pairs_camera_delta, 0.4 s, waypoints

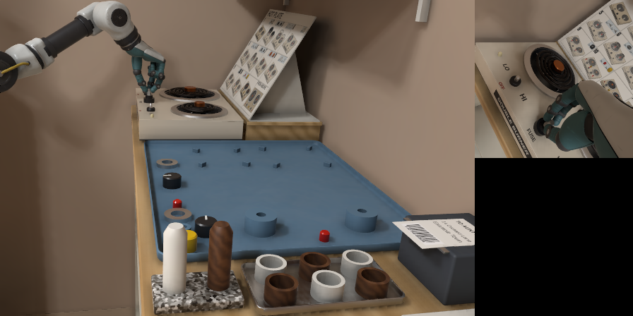R -248 -195 1371, -2 94 34, 74 -22 64, 2, tips 15 38 124, 24 54 125, 6 56 125, -10 42 60, -21 41 54. Base. Camera 369, 6 -95 -32

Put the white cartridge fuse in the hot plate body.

position x=-1 y=+5 z=+2 grip=-2 thumb thumb_x=+1 thumb_y=+3 thumb_z=+0 index index_x=-1 index_y=-2 index_z=-1 middle middle_x=+0 middle_y=-2 middle_z=-1 ring ring_x=+0 ring_y=+0 ring_z=+0 little little_x=+0 little_y=+0 little_z=+0 | base forward=+0 left=+0 turn_left=+0.0
